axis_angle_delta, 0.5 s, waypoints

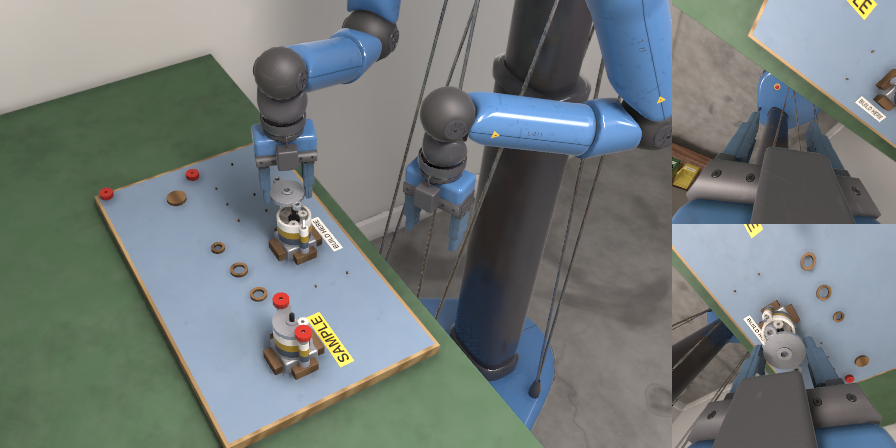R 381 -15 149, 0 0 -100, 94 -33 0, 57. L 217 170 138, 0 0 -100, 42 -91 0, 67. Base. Camera 779 864 1004, -35 -63 -70, -87 49 0

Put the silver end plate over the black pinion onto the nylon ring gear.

right position: -0.6 1.0 -0.9; rotation: 0.78 0.62 -0.08 0.4; gripper: 4.7
left position: 0.0 0.0 0.0
